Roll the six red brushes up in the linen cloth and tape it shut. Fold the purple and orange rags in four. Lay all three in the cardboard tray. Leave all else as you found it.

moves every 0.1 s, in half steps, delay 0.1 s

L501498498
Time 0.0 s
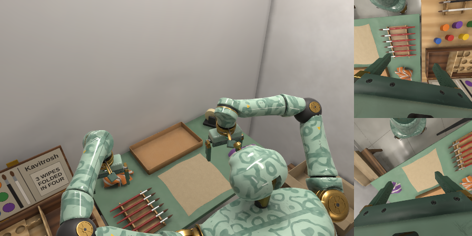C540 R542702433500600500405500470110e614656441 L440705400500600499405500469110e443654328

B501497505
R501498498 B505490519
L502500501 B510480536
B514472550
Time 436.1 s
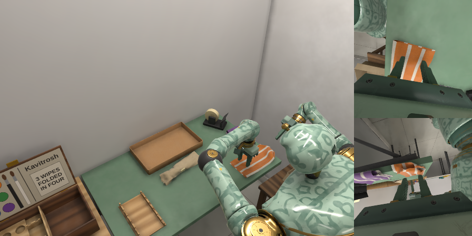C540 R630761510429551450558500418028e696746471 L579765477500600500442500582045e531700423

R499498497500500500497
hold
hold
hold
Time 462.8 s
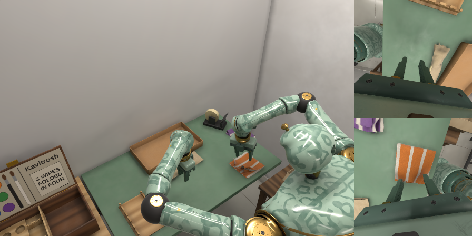C540 R578755479514599502582490444052e641686494 L504742440500600500442500581032e483691370

R514494507500532513500
R514494507501532512504
R514494507501532512500
R515494506501530512500
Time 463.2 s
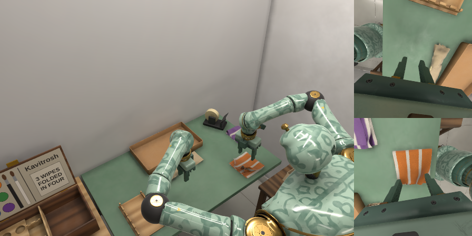C540 R581754480504600500567497425060e650686495 L504742440500600500442500581032e483691370

R509496505501518507500
R504498502
hold
hold
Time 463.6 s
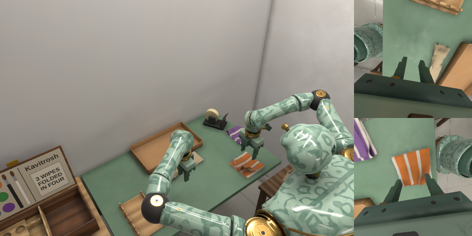C540 R582754481499600500558500419060e653685496 L504742440500600500442500581032e483691370

R509514509500500500487
R517530520500500500475
R520538522
R517536520
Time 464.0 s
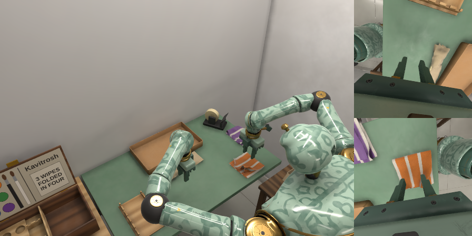C540 R585758484500600500558500419035e655689497 L504742440500600500442500581032e483691370

R510534512
R503530506
R500528500
R497526496500500500505
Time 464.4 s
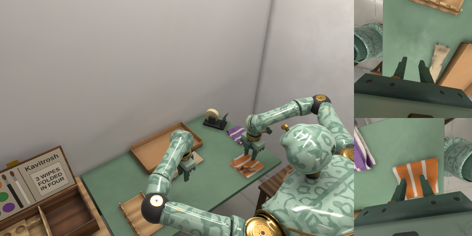C540 R586765487500600500558500419035e656694497 L504742440500600500442500581032e483691370

R491520491
R487510486502500501512
R485504485
R483500484500500500508
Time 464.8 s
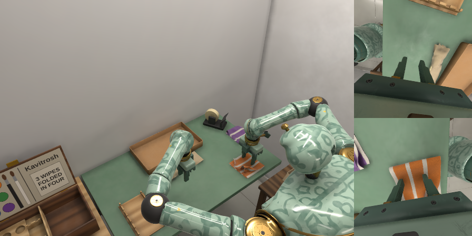C540 R584769485500600500558500419049e653696497 L504742440500600500442500581032e483691370

R484500483
R484500483500500500509
R482498482
R482498484500500500505
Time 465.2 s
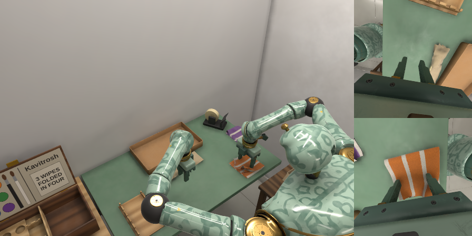C540 R580770481500600500558500419066e648695497 L504742440500600500442500581032e483691370

R482498484
R483500484500500500505
R483500484
R482498484500500500505
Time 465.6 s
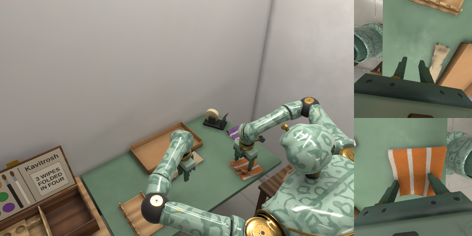C540 R576770478500600500558500419076e643695496 L504742440500600500442500581032e483691370

R482498484
R482498484499500502504
R482498484
R482498484500500500505
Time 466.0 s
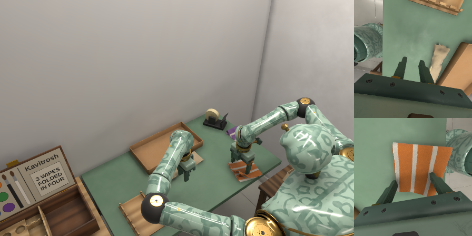C540 R572770474500600500558500419085e639695495 L504742440500600500442500581032e483691370

R482500482
R483498484502500501497
R486486488
R489474490500500500494
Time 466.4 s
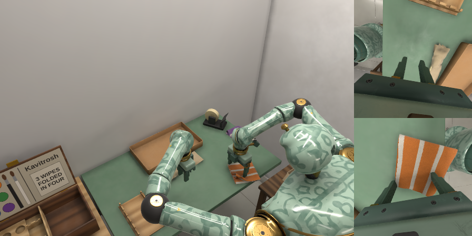C540 R568769471500600500558500419087e634694494 L504742440500600500442500581032e483691370

R494468495
R497466496500500500493
R505466503500500500495
R516472508500500500493
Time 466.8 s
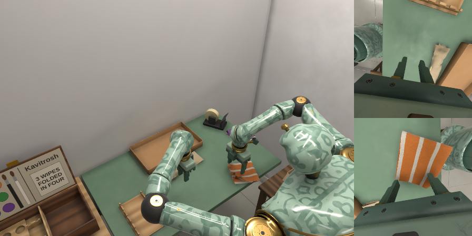C540 R567762470500600500558500419076e634690493 L504742440500600500442500581032e483691370

R529480518
R541488526500500500482
R547490531
R547490531500500500473
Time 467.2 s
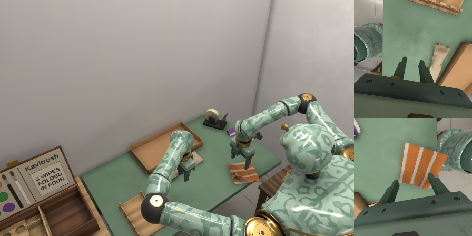C540 R574759475500600500558500418077e644688495 L504742440500600500442500581032e483691370

R547492531
R544492528
R527494517
R511498506
